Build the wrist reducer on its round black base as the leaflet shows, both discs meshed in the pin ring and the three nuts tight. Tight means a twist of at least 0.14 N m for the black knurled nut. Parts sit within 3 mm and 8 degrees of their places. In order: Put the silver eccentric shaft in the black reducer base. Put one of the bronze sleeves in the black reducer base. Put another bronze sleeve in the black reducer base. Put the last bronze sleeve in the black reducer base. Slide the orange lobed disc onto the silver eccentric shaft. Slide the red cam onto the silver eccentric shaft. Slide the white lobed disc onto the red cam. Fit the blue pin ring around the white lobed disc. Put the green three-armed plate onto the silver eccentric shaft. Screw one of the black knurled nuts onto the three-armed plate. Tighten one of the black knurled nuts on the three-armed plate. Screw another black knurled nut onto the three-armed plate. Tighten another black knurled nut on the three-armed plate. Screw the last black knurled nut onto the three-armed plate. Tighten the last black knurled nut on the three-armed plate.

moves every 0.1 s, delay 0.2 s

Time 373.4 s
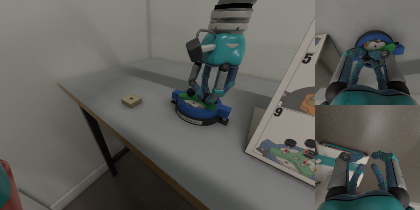C534 R554642124500600500412500452030t500478623i521500623m500522623r479500623e589525131 L530534308500600501400500506013t500512622i514500623m500485623r487500622e466455332 E534534

Lt500502500i503500500m500497500r498500500
Lt500503499i504500499m500497499r497500499
Lt500506500i505500500m500496500r494500500
Lr493500500
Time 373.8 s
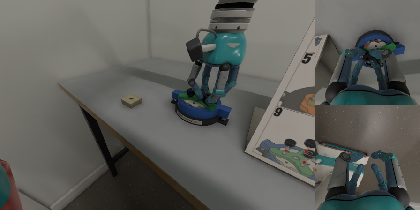C534 R554642124500600500412500452030t500478623i521500623m500522623r479500623e589525132 L530534308500600501400500507019t500515623i516500623m500482624r484500622e466455332 E534534

Lm500498500r492500502
Lr492500502
Li501500500r492500502
Lr492500502
Lr491500502
Lr491500503
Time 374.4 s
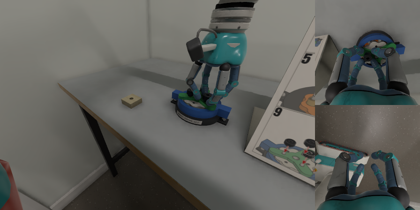C534 R554642124500600500412500452030t500478623i521500623m500522623r479500623e589525132 L530534307500600501400500507028t500521623i521500623m500479623r480500622e466455333 E534534

Lr491500503
L500499502t500505501i505500500m500495500r486500503
L500492502t500514500i513500500m500487500r475500501
L500482502t500515500i515500500m500485500r470500500
L498471501r472500499
L495462498r483500498
L489457493r505500500
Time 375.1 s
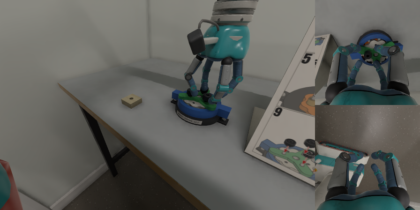C534 R554642124500600500412500452030t500478623i521500623m500522623r479500623e589525132 L530530308500600501400500507050t500532623i531500623m500469623r464500623e466453332 E534534

L482457490r513500501
L479461489r513500501e479475497
L479467489e481478496
L484475491e485485497
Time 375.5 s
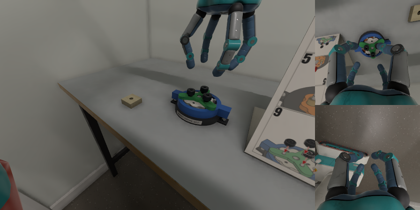C534 R554642124500600500412500452030t500478623i521500623m500522623r479500623e589525132 L525513305500600501400500507060t500537623i537500623m500463623r456500623e459443332 E534534

L489484494
L495492497
hold
hold
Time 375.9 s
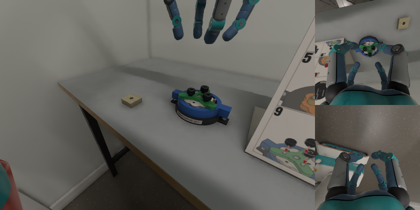C534 R554642124500600500412500452030t500478623i521500623m500522623r479500623e589525132 L518501302500600501400500507060t500537623i537500623m500463623r463500623e452435330 E534534

hold
hold
hold
hold
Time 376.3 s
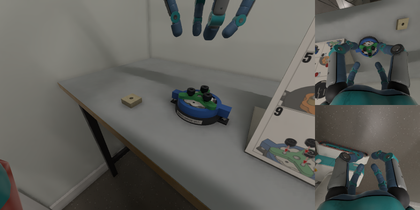C534 R554642124500600500412500452030t500478623i521500623m500522623r479500623e589525131 L518501301500600501400500507060t500537623i537500623m500463623r463500623e452435330 E534534

hold
hold
hold
hold
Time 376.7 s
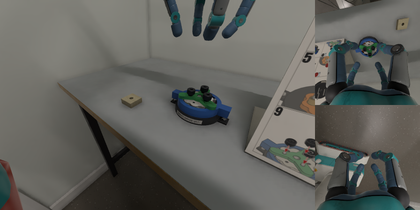C534 R554642124500600500412500452030t500478623i521500623m500522623r479500623e589525131 L518501301500600501400500507060t500537623i537500623m500463623r463500623e452435330 E534534

done
